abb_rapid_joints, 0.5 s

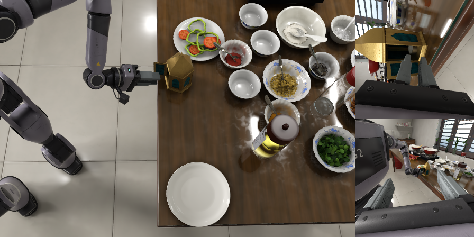R joints 37 29 -10 106 -56 87 -58, 373 -116 1137, -26 96 -7, 93 27 24, 94. L joints 8 80 -68 119 -18 -91 -133, 296 542 807, 50 78 -38, -20 -32 -93, 20. Torso joints 377. Camera 689 156 1825, -21 31 -93, 72 69 6
T_ROB_R: MoveAbsJ [37.3,28.5,-10.3,106.5,-56.1,86.7,-58.4], vmax, fine, tool0;
T_ROB_R: g_MoveTo 94.0;
T_ROB_L: MoveAbsJ [7.6,80.4,-68.2,119.0,-17.7,-90.9,-132.8], vmax, fine, tool0;
T_ROB_L: g_MoveTo 19.7;
Set_torso [376.9];

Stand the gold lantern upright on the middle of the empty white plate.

T_ROB_R: MoveAbsJ [37.2,28.6,-10.2,106.5,-56.1,86.7,-58.4], vmax, fine, tool0;
T_ROB_L: MoveAbsJ [6.3,82.1,-68.4,122.6,-17.7,-91.9,-128.8], vmax, fine, tool0;
T_ROB_L: g_MoveTo 0.0;
